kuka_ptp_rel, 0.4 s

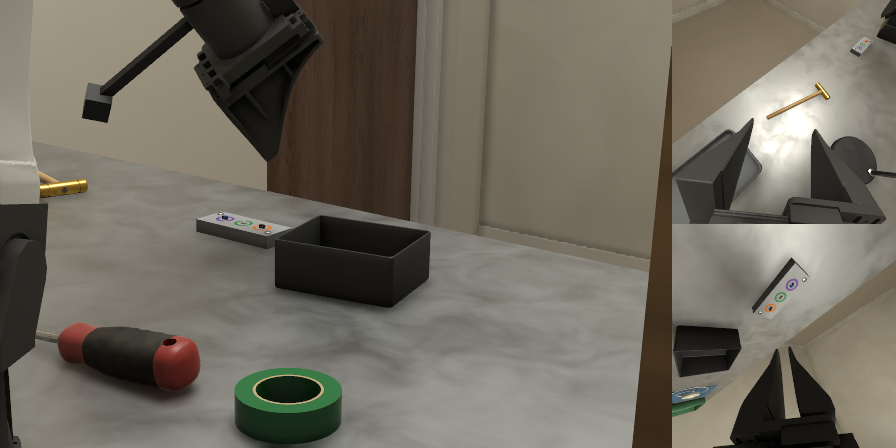R joints 32 14 102 34 117 56, 450 -108 88, 62 -14 -77, 45 87 21, 13. L joints -33 -10 137 34 43 106, 369 315 118, 58 -50 -65, -72 -68 -12, 75. Camera -179 -813 291, 69 67 -28, 70 -71 2

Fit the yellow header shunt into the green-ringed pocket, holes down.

R: PTP_REL {A1 -7.29, A2 2.77, A3 -5.43, A4 15.99, A5 -5.75, A6 17.96}
